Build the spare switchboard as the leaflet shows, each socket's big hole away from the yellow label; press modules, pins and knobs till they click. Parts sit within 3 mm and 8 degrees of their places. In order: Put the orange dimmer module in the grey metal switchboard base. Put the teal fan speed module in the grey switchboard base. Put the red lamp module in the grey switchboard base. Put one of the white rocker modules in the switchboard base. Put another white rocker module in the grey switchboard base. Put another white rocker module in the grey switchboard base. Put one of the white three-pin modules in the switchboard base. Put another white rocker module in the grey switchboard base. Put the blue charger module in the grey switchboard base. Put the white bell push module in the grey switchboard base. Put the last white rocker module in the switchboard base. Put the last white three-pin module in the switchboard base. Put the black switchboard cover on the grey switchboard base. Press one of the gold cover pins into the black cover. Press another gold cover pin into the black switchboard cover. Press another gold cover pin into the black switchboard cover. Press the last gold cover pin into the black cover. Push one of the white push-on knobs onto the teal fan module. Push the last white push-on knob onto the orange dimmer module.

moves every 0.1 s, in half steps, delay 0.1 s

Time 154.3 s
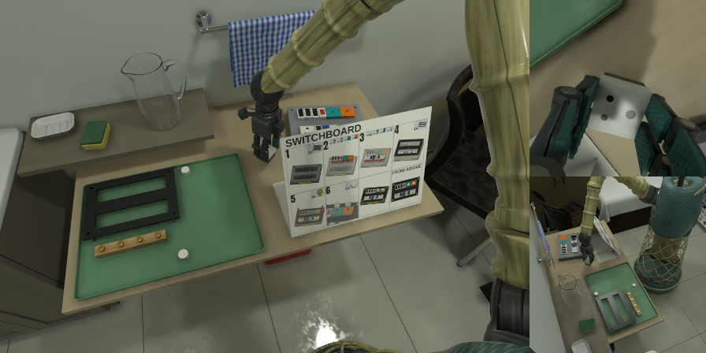C556 R504678401499600500552500585046e565527358

R599478539500476500500
R600480538500476500500
R602482537501476498500e605500514
R601482536501474498500e605504511
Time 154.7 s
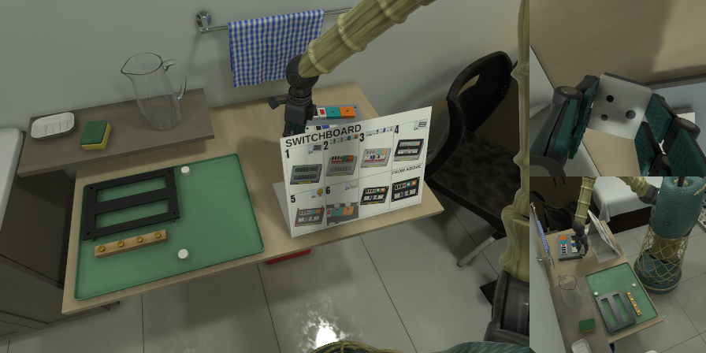C556 R526674410499600500536500593046e587525362

R603484537501474498500
R602486537501476498500
R601488536499476497500
R598488537500476500500
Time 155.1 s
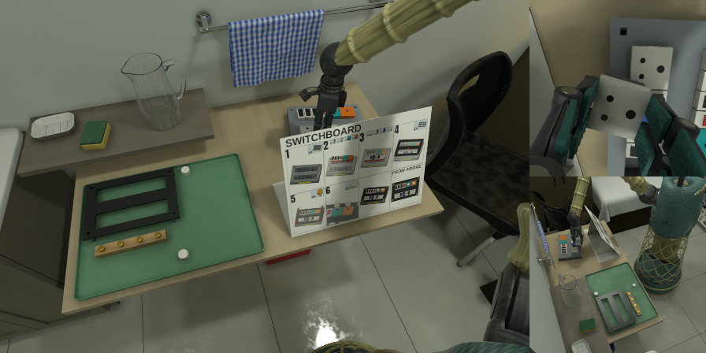C556 R549671419499600500517500599046e610526364

R591492533500478500500e568506494
R584496529501480498500e525490486
R568502526501484498500e491484486
R555510519501488498500e480488492
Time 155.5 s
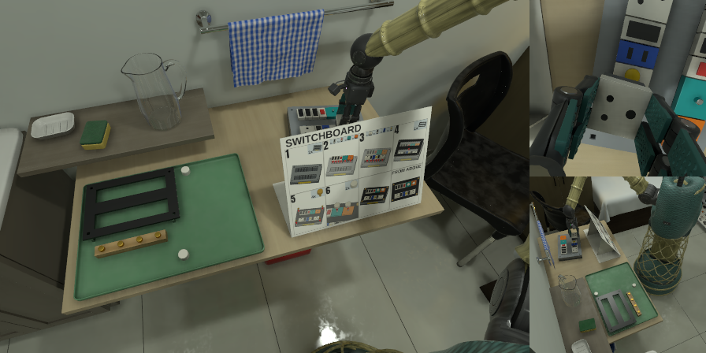C556 R569670426499600500501500600046e625527363

R543516513501490498500e475494501
R531522509501492498500e477500506
R519524507e484506510
R509524505e492510512
